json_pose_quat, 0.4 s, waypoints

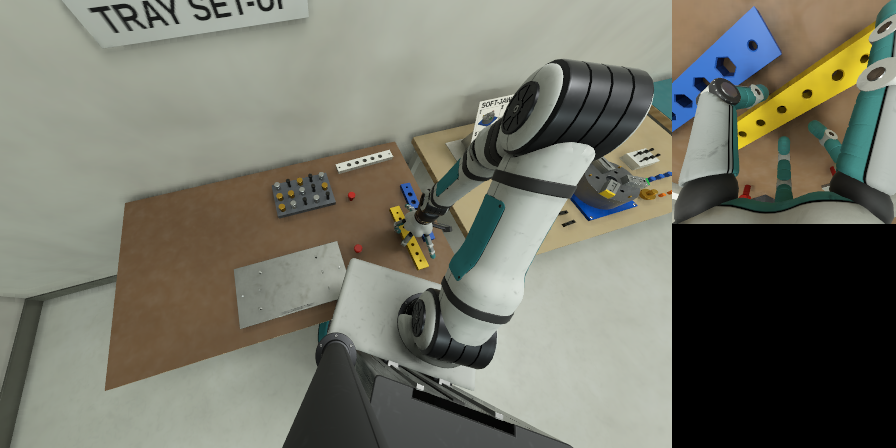R 403 24 44, 0 0 -100, -58 82 0, 68, tips 0 -42 147, 113 -37 129, 24 34 147, -24 34 147, -113 -37 129. Base. Head 18 66. Camera -1 205 876, 39 12 -91, 30 -95 0
{"arm": {"position": [0.403, 0.024, 0.044], "rotation": [0.001, 0.303, -0.953, 0.001], "gripper": 0.068, "thumb": [0.000, -0.042, 0.147], "index": [0.113, -0.037, 0.129], "middle": [0.024, 0.034, 0.147], "ring": [-0.024, 0.034, 0.147], "little": [-0.113, -0.037, 0.129]}, "base": [0.000, 0.000, 0.000], "head": [0.307, 1.147]}

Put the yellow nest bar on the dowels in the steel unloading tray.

{"arm": {"position": [0.403, 0.024, 0.020], "gripper": 0.056, "thumb": [0.000, -0.036, 0.147], "middle": [0.021, 0.029, 0.147], "ring": [-0.021, 0.029, 0.147]}}
